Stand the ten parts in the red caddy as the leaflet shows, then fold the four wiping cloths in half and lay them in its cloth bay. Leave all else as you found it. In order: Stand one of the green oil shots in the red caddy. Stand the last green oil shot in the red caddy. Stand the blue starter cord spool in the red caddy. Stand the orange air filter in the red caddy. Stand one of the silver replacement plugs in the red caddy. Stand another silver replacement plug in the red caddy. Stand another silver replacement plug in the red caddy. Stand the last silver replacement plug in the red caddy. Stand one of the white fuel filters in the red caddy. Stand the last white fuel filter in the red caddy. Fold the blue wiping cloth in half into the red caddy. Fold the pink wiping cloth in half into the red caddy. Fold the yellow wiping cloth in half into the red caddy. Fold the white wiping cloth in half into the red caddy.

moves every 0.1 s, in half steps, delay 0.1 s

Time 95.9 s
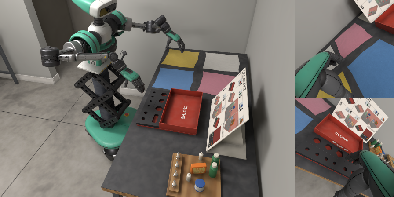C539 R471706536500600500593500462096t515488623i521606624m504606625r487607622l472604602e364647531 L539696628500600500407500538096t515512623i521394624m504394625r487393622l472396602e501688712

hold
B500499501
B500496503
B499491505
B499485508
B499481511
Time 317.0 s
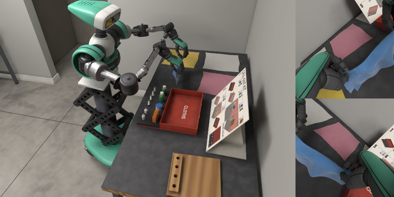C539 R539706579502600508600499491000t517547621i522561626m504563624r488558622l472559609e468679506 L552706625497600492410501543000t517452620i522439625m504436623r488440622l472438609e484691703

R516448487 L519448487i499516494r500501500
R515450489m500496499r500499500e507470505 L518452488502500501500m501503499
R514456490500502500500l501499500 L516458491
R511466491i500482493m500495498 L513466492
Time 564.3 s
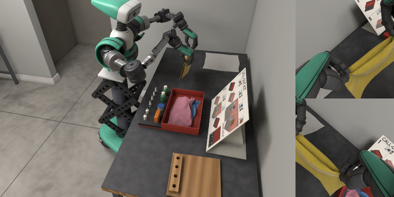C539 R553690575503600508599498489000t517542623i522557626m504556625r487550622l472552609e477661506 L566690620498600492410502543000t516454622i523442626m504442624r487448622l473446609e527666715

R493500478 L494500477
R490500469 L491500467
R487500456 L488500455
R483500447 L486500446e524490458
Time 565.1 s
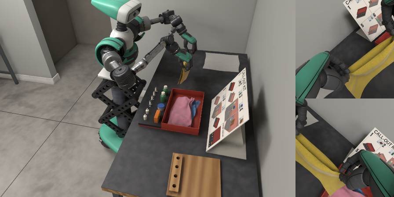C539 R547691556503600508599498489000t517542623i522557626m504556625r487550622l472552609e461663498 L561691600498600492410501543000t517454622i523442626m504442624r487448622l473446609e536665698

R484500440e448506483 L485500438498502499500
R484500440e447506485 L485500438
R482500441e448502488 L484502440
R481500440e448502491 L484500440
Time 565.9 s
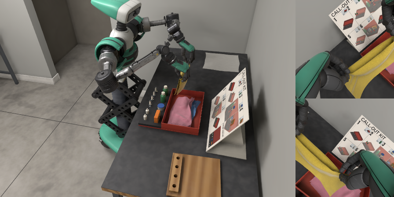C539 R540691530502600508599498490000t517542623i522557626m504556625r487550622l472552609e440666494 L554692574498600492410502544000t517454622i523442626m504442624r487448622l473446609e540662674

R481502440 L484502440
R480504442 L484504440
R480506442 L482506441
R480508442 L481508440e489492443
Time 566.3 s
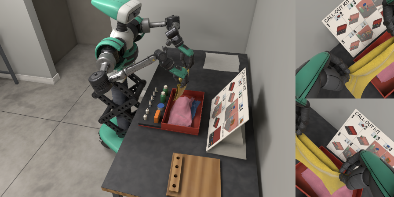C539 R536692518502600509599499490000t517542623i522557626m504556625r487550622l472552609e432667494 L551693561498600492410502544000t517454622i523442626m504442624r487448622l473446609e539662661

R480508442 L484510440
R480508442 L484508440
R479512443 L482512441
R479512443 L481514443
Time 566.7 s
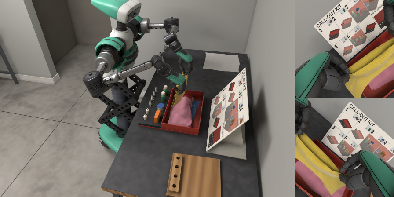C539 R532695505502600508599499490000t517542623i522557626m504556625r487550622l472552609e425667495 L547695549498600492410502544000t517454622i523442626m504442624r487448622l473446609e536661648

R481516447 L483520447e480492452
R482524453 L484526452e480484462
R486530468 L490530469e487494474
R491528481 L493530483
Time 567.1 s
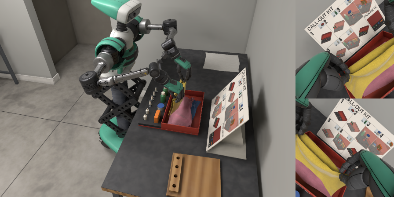C539 R528700495502600509599499490000t517542623i522557626m504556625r487550622l472552609e420667495 L544700539498600492410502544000t517454622i523442626m504442624r487448622l473446609e532660640

R497522493500500497500 L496524495
R498514499 L500514500
R499508502 L500506500
hold
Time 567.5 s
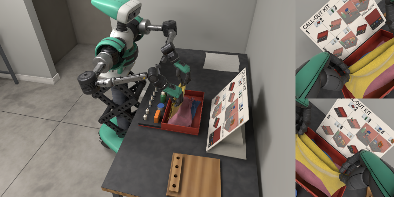C539 R527703494503600508599498490000t517542623i522557626m504556625r487550622l472552609e418668496 L544704538498600491410502544000t517454622i523442626m504442624r487448622l473446609e531662639

hold
hold
hold
hold
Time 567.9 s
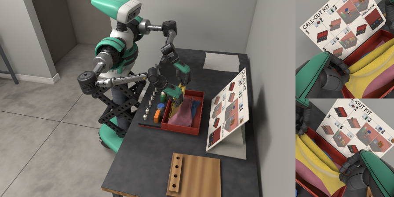C539 R527703494503600508599498490000t517542623i522557626m504556625r487550622l472552609e418668496 L544704538498600491410502544000t517454622i523442626m504442624r487448622l473446609e531662639

hold
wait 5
R494500501 L496500502
R490502503 L492502504
R485504504502502501500 L488504504502500501500
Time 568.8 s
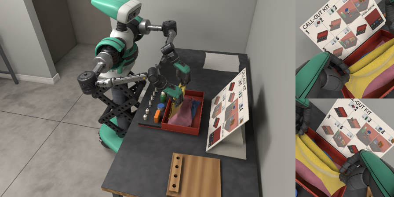C539 R527703495503600508599498490000t517542623i522557626m504556625r487550622l472552609e417668496 L543704538498600491410502544000t517454622i523442626m504442624r487448622l473446609e532662639

R484504506 L485506504
R485506504 L485508504
R489510502499500502500 L489510505
R494514501 L496514502
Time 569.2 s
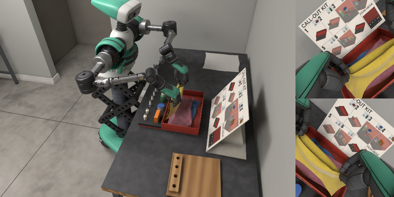C539 R524705495503600509599498489000t517542623i522557626m504556625r487550622l472552609e415667497 L540706539498600492410502544000t517454622i523442626m504442624r487448622l473446609e532662639

R502516501 L502516501
R508518499 L506520499499500502500
R512520496 L508520499
R512522496 L511520498
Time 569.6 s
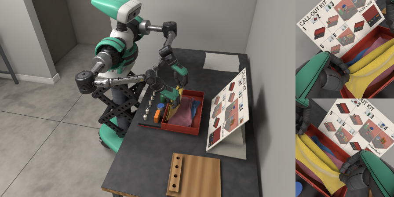C539 R525708495502600509599499489000t517542623i522557626m504556625r487550622l472552609e416668497 L541710539497600491410501544000t517454622i523442626m504442624r487448622l473446609e532665639

R513522495 L512520496
R519520494 L515520496
R523520494 L519520494
R526520494 L523520494502500501500
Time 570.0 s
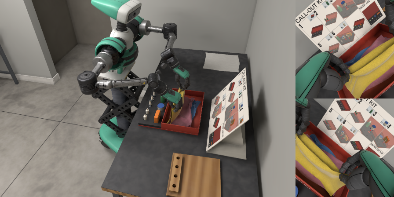C539 R528713494502600509599499489000t517542623i522557626m504556625r487550622l472552609e419668496 L544714538497600491410501544000t517454622i523442626m504442624r487448622l473446609e532667639

R527520492499500502500 L525520496e497504493
R527520492 L525520493e496504495
R527520492 L523518492
R527520492500500500500 L522518493
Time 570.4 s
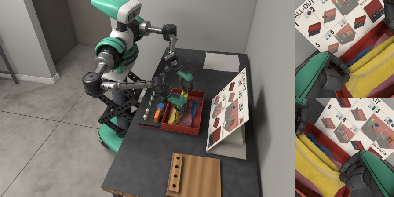C539 R534717493501600508599500489000t517542623i522557626m504556625r487550622l472552609e426669494 L549719536496600492410500544000t517454622i523442626m504443624r487448622l473446609e531669637

R525522493 L522520496499500502500
R523522494500500500500 L521520495
R523522494500500503500 L518522495502500501500
R523522494 L519522494502500501500
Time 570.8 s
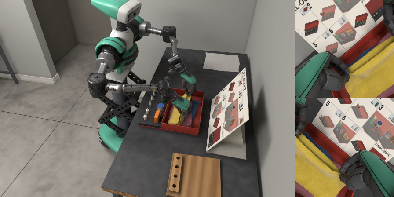C539 R539722491500600509599501489000t517542623i522557626m504556625r487550622l472552609e432671494 L554723535495600492410499544000t517454622i523442626m504443624r487448622l473446609e530671636

R523524494 L519522494
R522526493499500502500 L518522495
R522524493 L518522495499500502500
R519522494 L515520496500498503500
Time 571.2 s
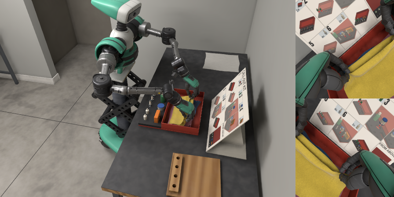C539 R544728489499600509599502489000t517542623i522557626m504556625r487550622l472552609e438672494 L558728534495600493410498544000t517454622i523442626m504443624r487448622l473446609e529674634

R517518497 L512518496
R512512496500500503500 L510512497502500501500
R507508497 L507506500
R503502500 L503502500
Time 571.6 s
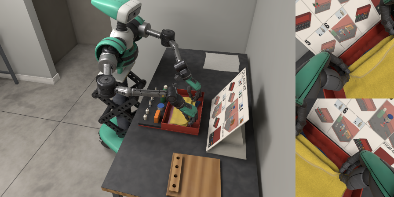C539 R548731488497600509599504489000t517542623i522557626m504556625r487550622l472552609e441674494 L560731533493600494410496544000t517454622i523442626m504443624r487448622l473446609e527676632

R502500501
Re503492500
hold
hold
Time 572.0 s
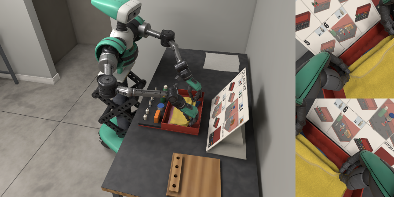C539 R548732488497600509599504489000t517542623i522557626m504556625r487550622l472552609e442673494 L560732533493600494410496544000t517454622i523442626m504443624r487448622l473446609e527676632

hold
Rt501520491
R499496502t500514494i498489496m501495497r500502500l500502500 L500498500t501490496i498511496m500504499r500499500l500498500
Rt499499499i498500498m501503499r500509500l498509500 L500496500t499506500i498500498m500496500r500491500l499493500
R500494500t498488502i499508500m500509500r501511500l499514500 L499494502t499516503i498494500m500493501r501492499l500489500
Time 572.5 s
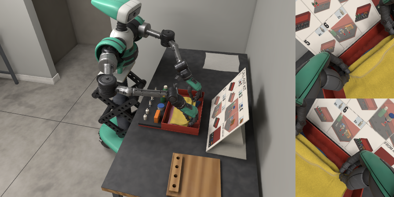C539 R548731489497600509599504489000t517542623i521557625m504556625r487553621l472555609e442673494 L560731533493600494410496544000t516455622i522442626m504442625r487445622l472444609e527676632

Rt498485502i500509500m500510500l500511500 L499494502t499518503i499492500m500492501r500491500l500491500
R500496500r500508500l500507500 L500496500r500493500l500492500
Rt500494500m500502500l501503500 Lt500505501i500497500
Rt500499500l501502500 Lt500501500
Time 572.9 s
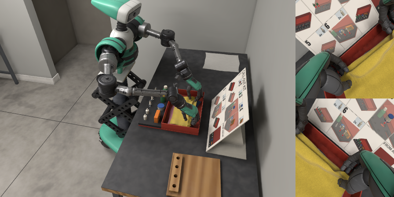C539 R548731488497600509599504489023t515528624i521566625m504566625r488564621l472567609e442673494 L560731533493600494410496544023t515472625i521435625m504434626r488435621l472433609e527676632

hold
Rr500501500
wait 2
R502494501 L502494501
R503488500 L503488500
R506480499 L506482499
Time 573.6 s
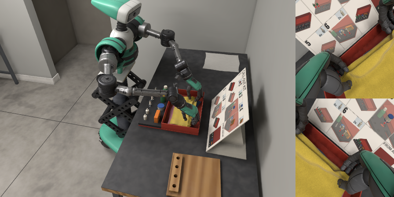C539 R548730488497600509599504489022t515528624i521566625m504565625r487566621l473568609e442672494 L561730533493600494410496544022t515472624i521435625m504434626r487434622l472432609e527675632

R506476499 L506478499
R503470500 L506470499
R500464500 L500462500e502476501
R494456501 L494456501
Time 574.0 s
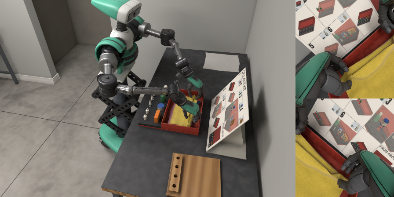C539 R549724488497600509599504489022t515528624i521566625m504565625r487566621l473568609e442671494 L561724533493600494410496544023t515472624i521435625m504434626r487434622l472432609e527672631

R490450503 L492450504
R488452504 L489452505
R490458503 L489458505
R493474503 L492474501
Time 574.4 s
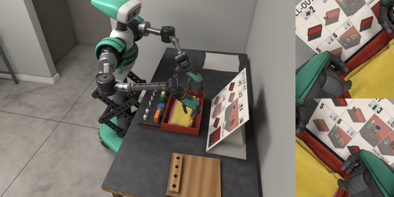C539 R547715489497600509599504489022t515528624i521566625m504565625r487566621l473568609e440670494 L560715533493600494410496544023t515472624i521435625m504434626r487434622l472432609e528668633

hold
hold
hold
hold
L499502502498500499500t500497500i500503500m500503500r500503500l500503500
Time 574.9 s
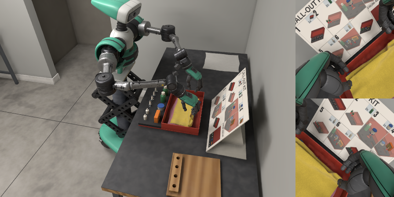C539 R547713489497600509599504489022t515528624i521566625m504565625r487566621l473568609e440669494 L559713533493600494410496544023t515472624i521435625m504434626r487434622l472432609e528667633

L500504503498498496500t500495500i500505500m500505500r500505500l500505500
L499508504497496490500t500495500i500505500m500506500l500505500
L498512506495494487500t500495500i500505500m500506500r500505500l501505500
L496516509493492483500t500496500i500505500m500506500r500505500l501505500
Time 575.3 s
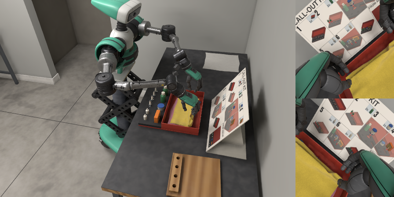C539 R547713489497600509599504489022t515528624i521566625m504565625r487566621l473568609e440669494 L559714534498600492409501542013t515467624i521440625m504439626r487439622l472437609e530668635

L496520509493490478500t500496500i500505500m500506500r500505500l500505500
L496524509493488475500t500496500i500506500m500506500r500505500l500505500e505522511
L496524509491488474500t500496500i500506500m500506500r500505500l500505500e504536508
L494524508490488473500t500495500r500505500l500505500e501542508
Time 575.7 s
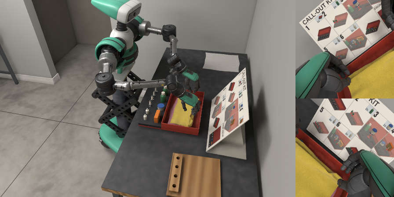C539 R547713489497600509599504489022t515528624i521566625m504565625r487566621l473568609e440669494 L559719536515598486408518535001t515462624i521446626m504447626r487445622l472443609e531672637

L495526507490490476500t499495500e498544503
L495534507493492483500t500497499i500504499m500501499e495548504
L497542508495496489500t501491497i500506498m500502499e493552503
R500500500 L498542506t501492497e492550504
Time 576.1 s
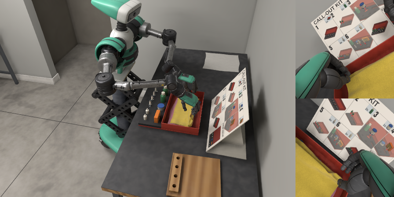C539 R546713489497600509599504489022t515528624i521566625m504565625r487566621l473568609e440669494 L559725537530594482410534527000t515459625i521448626m504450625r487449622l472447609e530682638

L500536503t500496499i500503499m500501500e490544503
L500526503e492536501
L500516500m500500499e493524500
Lt501493498i499507498m500503499r500504500l500504500e496512499
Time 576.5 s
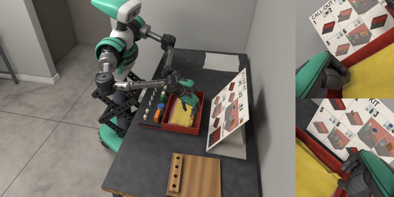C539 R547713489497600509599504489022t515528624i521566625m504565625r487566621l473568609e440669494 L559732538531593481410535527000t515459624i522449626m504450626r487449622l472447609e529690639

Lt502485494i498511496m500505498
Lt503479491i498514494m500507497
Lt503479491
hold
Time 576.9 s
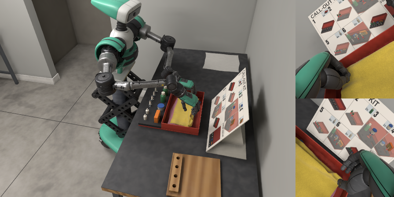C539 R547713489497600509599504489022t515528624i521566625m504565625r487566621l473568609e440669494 L559733538531593481410535527000t514457624i520450626m503452625r487453622l472451609e528690639

hold
L499500502500498500500
L499502502
L500504500
L500504500
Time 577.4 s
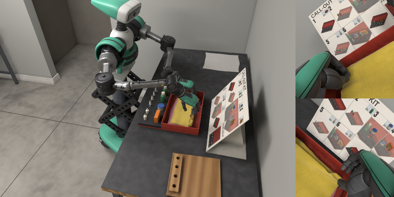C539 R547713489497600509599504489022t515528624i521566625m504565625r487566621l473568609e440669494 L559733538531593482410535526000t514456624i520449626m503452625r487453622l472451609e528690639

L500504500
L500504500
L500506500
hold
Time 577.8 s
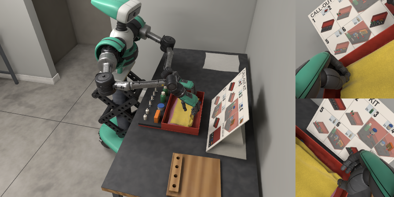C539 R547713489497600509599504489022t515528624i521566625m504565625r487566621l473568609e440669494 L559734538531593482410535526000t514456624i520449626m503453625r487453622l472451609e528691639

L499504502
L499506502
hold
L500498500
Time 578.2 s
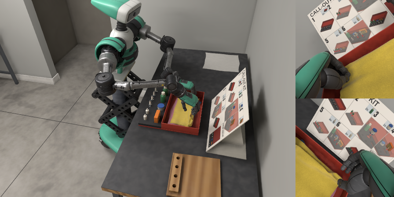C539 R546713489497600509599504489022t515528624i521566625m504565625r487566621l473568609e440669494 L559735538532593482410536526000t514456624i520449626m503452625r487453622l472451609e528691639

hold
hold
hold
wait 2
L503500500
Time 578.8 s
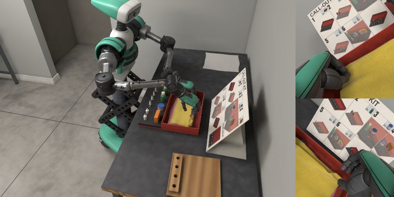C539 R547713489497600509599504489022t515528624i521566625m504565625r487566621l473568609e440669494 L559734538531593482410535526000t514456624i520449626m503453625r487453622l472451609e528691639

L506500499
L506500499
L506502499
L507502497
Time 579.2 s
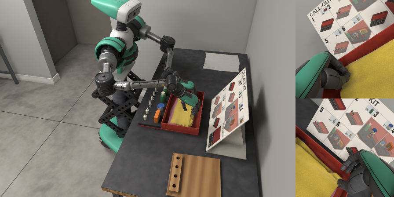C539 R547713489497600509599504489022t515528624i521566625m504565625r487566621l473568609e440669494 L560735537531593482410535526000t514456624i520449626m503453625r487453622l472451609e528691638

L507502497
L506502499
L507502500
L508500499
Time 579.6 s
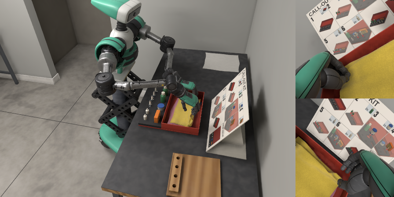C539 R547713489497600509599504489022t515528624i521566625m504565625r487566621l473568609e440669494 L562735537531593482410535526000t514456624i520449626m503453625r487453622l472451609e527691638

L507500497
L506502499
L506502499
L507502500
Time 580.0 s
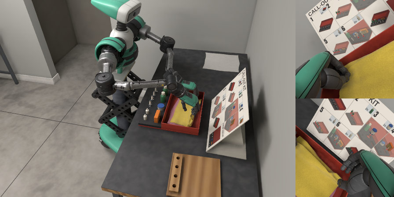C539 R547713489497600509599504489022t515528624i521566625m504565625r487566621l473568609e440669494 L563735537531593482410535526000t514456623i520449626m503453625r487453622l472451609e527691638

Li499514494
hold
hold
L500498500
L500496500
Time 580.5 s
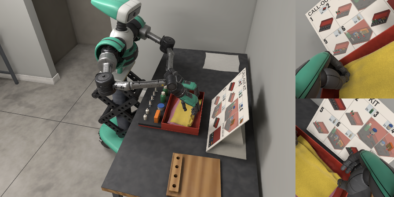C539 R546713489497600509599504489022t515528624i521566625m504565625r487566621l473568609e440669494 L563735537531593482410535526000t514456623i520449626m503453625r487453622l472451609e527691638

L503496500
L506498499
L506500499
L504500498
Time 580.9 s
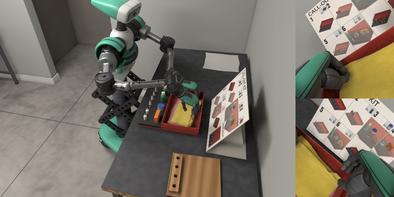C539 R547713489497600509599504489022t515528624i521566625m504565625r487566621l473568609e440669494 L564735536531593482410535526000t514456624i520449626m503453625r487453622l472451609e527691637

L504498498
L506498499
L507500497
L507500497
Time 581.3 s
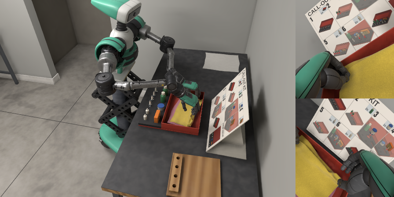C539 R547713489497600509599504489022t515528624i521566625m504565625r487566621l473568609e440669494 L565735536531593482410535526000t514456623i520449626m503453625r487453622l472451609e527691637

L506500499
hold
L503500500
hold
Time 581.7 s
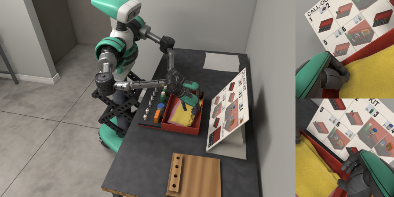C539 R547713489497600509599504489022t515528624i521566625m504565625r487566621l473568609e440669494 L566735536531593482410535526000t514456623i520449626m503453625r487453622l472451609e527691637

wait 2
L497500500
L496500502
L493500503
L490500503
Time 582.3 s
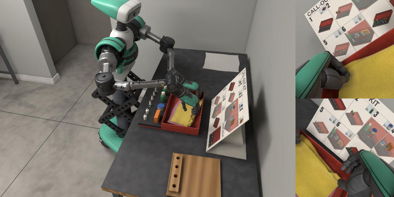C539 R547713489497600509599504489022t515528624i521566625m504565625r487566621l473568609e440669494 L566735536531593482410535526000t514456623i520449626m503452625r487453622l472451609e527691637

L488500504
L488500504
L488500504
L488500504
